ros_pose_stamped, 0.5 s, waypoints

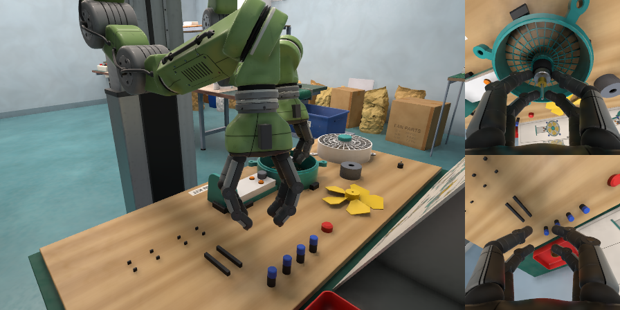R 601 -201 111, 17 -12 -98, 56 83 0, 30, tips 18 -23 147, 18 23 147, -18 23 146, -18 -23 147. L 442 82 70, 22 -9 -97, 39 92 0, 28, tips 19 22 147, 18 -23 147, -18 -11 144, -18 12 144. Base. Camera 853 -475 351, -70 61 -37, 67 75 -2
right_pose: {position: {x: 0.6010, y: -0.2008, z: 0.1110}, orientation: {x: 0.293, y: 0.950, z: -0.030, w: 0.101}}
right_gripper: {position: 0.0298}
right_thumb: {thumb_x: 0.0181, thumb_y: -0.0229, thumb_z: 0.1466}
right_index: {index_x: 0.0184, index_y: 0.0229, index_z: 0.1465}
right_middle: {middle_x: -0.0184, middle_y: 0.0230, middle_z: 0.1464}
right_ring: {ring_x: -0.0184, ring_y: -0.0229, ring_z: 0.1469}
left_pose: {position: {x: 0.4420, y: 0.0817, z: 0.0697}, orientation: {x: 0.196, y: 0.973, z: -0.024, w: 0.117}}
left_gripper: {position: 0.0284}
left_thumb: {thumb_x: 0.0186, thumb_y: 0.0217, thumb_z: 0.1470}
left_index: {index_x: 0.0184, index_y: -0.0228, index_z: 0.1469}
left_middle: {middle_x: -0.0184, middle_y: -0.0110, middle_z: 0.1435}
left_ring: {ring_x: -0.0184, ring_y: 0.0121, ring_z: 0.1437}
base: {forward: 0.0000, left: 0.0000, turn_left: 0.000}

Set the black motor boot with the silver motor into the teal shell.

right_pose: {position: {x: 0.6011, y: -0.2008, z: 0.1109}, orientation: {x: 0.293, y: 0.950, z: -0.030, w: 0.101}}
right_thumb: {thumb_x: 0.0181, thumb_y: -0.0225, thumb_z: 0.1462}
right_index: {index_x: 0.0184, index_y: 0.0232, index_z: 0.1466}
right_middle: {middle_x: -0.0184, middle_y: 0.0233, middle_z: 0.1465}
right_ring: {ring_x: -0.0184, ring_y: -0.0226, ring_z: 0.1469}
left_pose: {position: {x: 0.4435, y: 0.0850, z: 0.0575}, orientation: {x: 0.087, y: 0.989, z: -0.011, w: 0.118}}
left_gripper: {position: 0.0140}
left_thumb: {thumb_x: 0.0186, thumb_y: 0.0177, thumb_z: 0.1460}
left_index: {index_x: 0.0184, index_y: -0.0178, index_z: 0.1459}
left_middle: {middle_x: -0.0184, middle_y: -0.0175, middle_z: 0.1452}
left_ring: {ring_x: -0.0184, ring_y: 0.0185, ring_z: 0.1454}
base: {forward: 0.0001, left: 0.0001, turn_left: 0.000}
